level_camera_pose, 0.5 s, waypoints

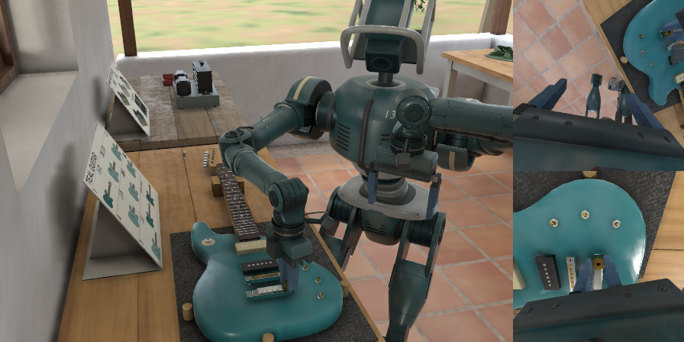R 59 666 876, 2 100 0, 46 -1 -89, 20. L 288 500 906, 0 100 0, -84 0 55, 110. Base. Camera 745, -1 42 91, 100 2 0
R515666469502600500546499411020 L572625477500600500416500555110 B500500500

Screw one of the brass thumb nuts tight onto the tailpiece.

R514666469501600500472500404000 L572625476
